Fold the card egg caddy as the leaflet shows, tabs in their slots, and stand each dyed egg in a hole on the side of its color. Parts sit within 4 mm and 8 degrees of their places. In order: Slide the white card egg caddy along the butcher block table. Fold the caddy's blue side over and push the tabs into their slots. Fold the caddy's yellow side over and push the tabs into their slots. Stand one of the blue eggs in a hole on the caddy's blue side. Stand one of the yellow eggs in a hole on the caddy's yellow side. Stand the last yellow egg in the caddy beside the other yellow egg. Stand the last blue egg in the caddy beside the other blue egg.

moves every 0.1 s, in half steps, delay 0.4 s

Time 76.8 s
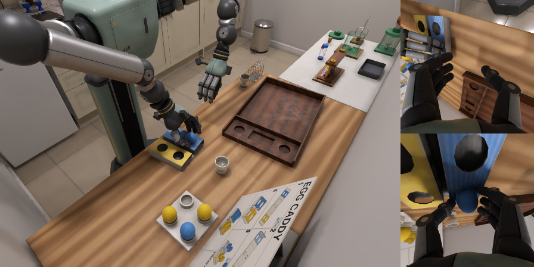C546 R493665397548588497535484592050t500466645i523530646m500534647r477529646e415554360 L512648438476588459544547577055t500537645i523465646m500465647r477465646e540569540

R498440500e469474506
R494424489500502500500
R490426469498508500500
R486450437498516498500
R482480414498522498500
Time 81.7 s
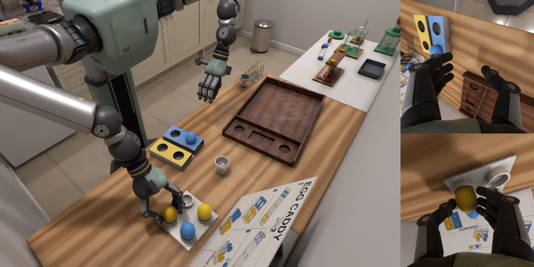C546 R479666325542584466578486562038t500471644i523525646m500526646r477525646e384566352 L512648438476588459544547577055t500537645i523465646m500465647r477465646e540569540

R499428506t500507498i500498500m500491498r500498500
R497416510500498500500i500498500m500490498
R501426534500494500500m500489498r500498500
R503450568500488502500
R504474592500482502500
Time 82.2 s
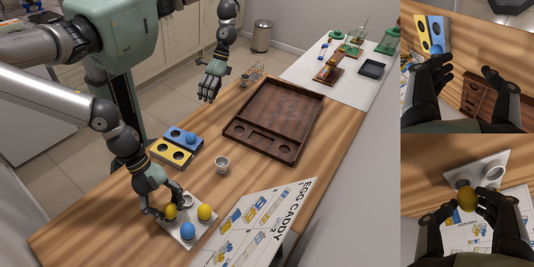C546 R480659326542584466577486562037t500474645i523523646m500528647r477523646e383564353 L512648438476588459544547577055t500537645i523465646m500465647r477465646e540569540

R506490604500478502500e502492502
R505498610500476502500
R504500606500478500500
R504500608502478500500
R504502606502480502500
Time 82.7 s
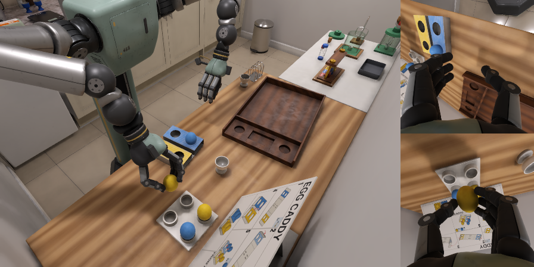C546 R481646342545585472570486570036t500473645i523522646m500527647r477520646e379558356 L512648438476588459544547577055t500537645i523465646m500465647r477465646e540569540

R504512590500482502500
R505528570500488500500
R503536550502494500500
R500534532
R498522516
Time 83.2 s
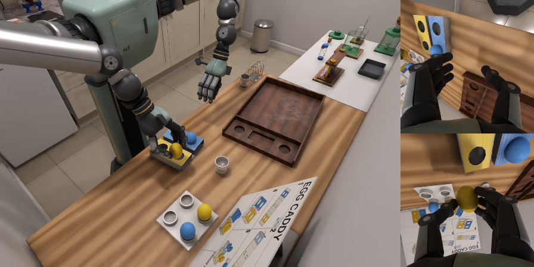C546 R482646370549585481555487583036t500473645i523522646m500527647r477520646e383553358 L512648438476588459544547577055t500537645i523465646m500465647r477465646e540569540

hold
R498500502
hold
hold
hold
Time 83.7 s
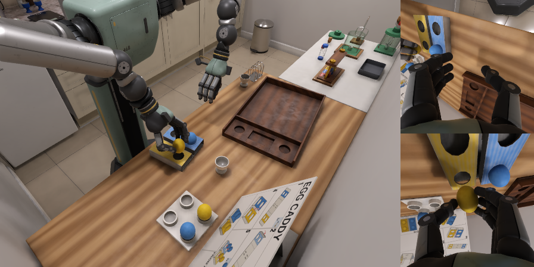C546 R483654380550585484551486585036t500473645i523522646m500527647r477520646e394552358 L513648438476588459544547577055t500537645i523465646m500465647r477465646e540569540

hold
hold
R498498500
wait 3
R496518501506500501500
R492538501510500503500
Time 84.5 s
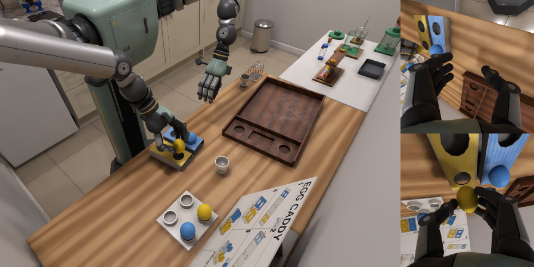C546 R483654380550585484551486585036t500473645i523522646m500527647r477520646e393552358 L512648438476588459544547577055t500537645i523465646m500465647r477465646e540569540

R492542499508500503500
R496534501
R498524502
R498512502
hold
hold
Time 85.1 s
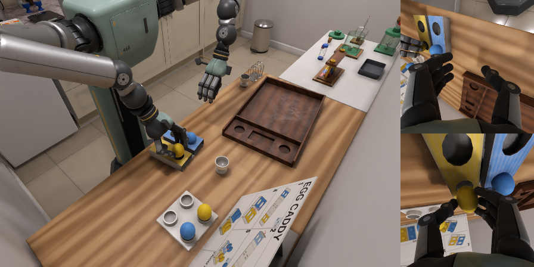C546 R481661380548587489552482584036t500473645i523522646m500527647r477520646e393557355 L512648438476588459544547577055t500537645i523465646m500465647r477465646e540569540

R500498502
Rt500507499i500499500m500488497
hold
hold
R498498502t500504499m500494499
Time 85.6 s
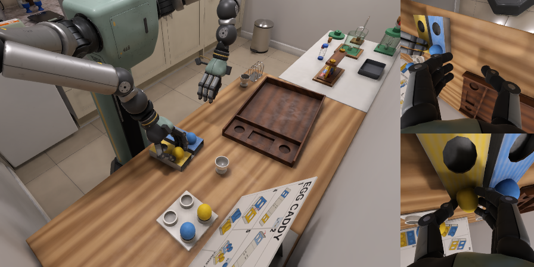C546 R481665380548587489552482584036t500473644i523522646m500527647r477520646e394559355 L512648438476588459544547577055t500537645i523465646m500465647r477465646e540569540

Rt500500499i500501500m500501500
Rr500501500
Rt500499500i500502500m500501500
Rt500499500m500501500r500502500
Rt500499500i500502500m500501500r500502500
Rt500495500i500505500m500505500r500506500
Rt500490500i500510500m500507499r500512500
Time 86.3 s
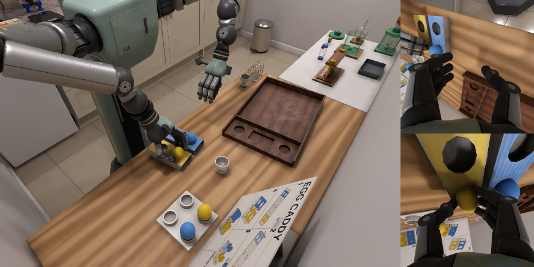C546 R481665380548587489552482584039t500472645i523522646m500529648r477520646e395559355 L512648438476588459544547577055t500537645i523465646m500465647r477465646e540569540

Rt500492500i500510500m500505499
Rt500495500r500508500
Ri500504501
Rr500502501
R498482502
R498454502e481486507
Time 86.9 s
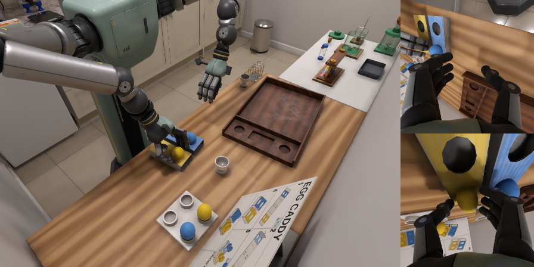C546 R481665380548587489552482584053t500464645i523532646m500535647r477532646e395559355 L512648438476588459544547577055t500537645i523465646m500465647r477465646e540569540

R501434496500502500500
R504426485498504500500
R515436464498510498500
R530462437498520498500
R538486418496526501500
R541496414496526501500
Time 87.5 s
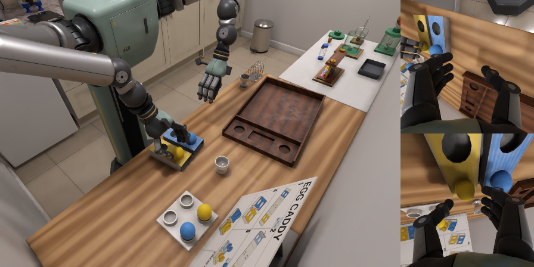C546 R482656379548587489552482583054t500463645i523535647m500535647r477535647e390556356 L512648438476588459544547577055t500537645i523465646m500465647r477465646e540569540

R541500414496526499500
R539498414494526497500
R539498414494526499500
R539498416496526499500
R538502420496524499500
